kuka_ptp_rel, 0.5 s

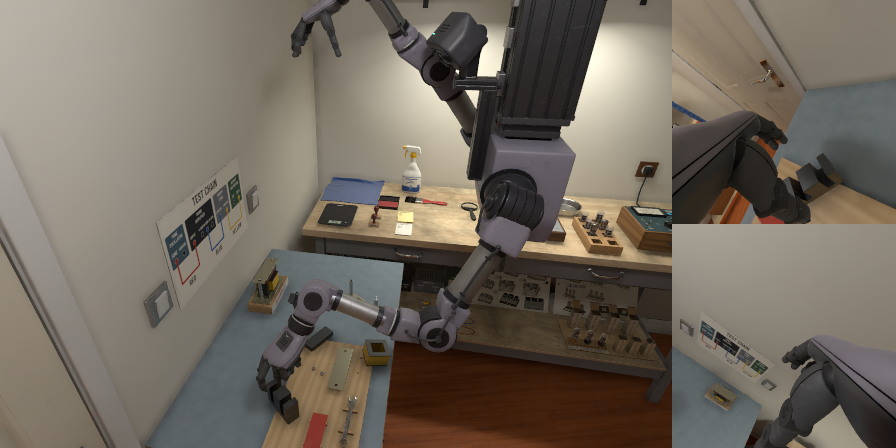R joints 137 -21 7 4 -106 21, 555 -37 1726, 0 0 -100, 100 0 0, 96, tips 15 -12 123, 26 105 124, 5 106 125, -16 106 122, -40 102 103. L joints 20 16 90 -12 -85 48, 545 455 1041, -1 0 -100, -62 -79 1, 83, tips 15 2 124, 25 -95 126, 5 -96 125, -11 -40 66, -27 -38 59. Torso joints 773. Base. Camera 255 1078 1857, 19 -84 -50, -98 -21 -2

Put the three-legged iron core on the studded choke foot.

L: PTP_REL {A1 -1.38, A2 -0.95, A3 -4.66, A4 -1.21, A5 5.74, A6 1.78}
L: GRIP(59.4)
L: SET_thumb({thumb_x -0.9, thumb_y -6.0, thumb_z -0.4})
L: SET_index({index_x -0.6, index_y 5.7, index_z 0.2})
L: SET_middle({middle_x 0.0, middle_y 6.1, middle_z 0.0})
L: SET_ring({ring_x -0.2, ring_y 0.4, ring_z -0.7})
L: SET_little({little_x -0.1, little_y 0.0, little_z 1.1})
